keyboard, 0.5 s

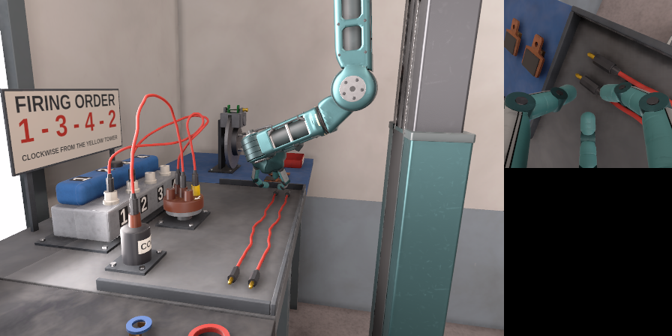R 71 279 1049, 18 78 60, -23 63 -74, 32, tips 0 -24 152, 21 12 152, -21 12 152. Base. Camera 1130, 0 22 98, 100 -2 0

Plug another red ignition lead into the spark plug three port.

> d6 f28 w23 x3 thumb 0 3 0 index -2 -1 0 middle 2 -1 0
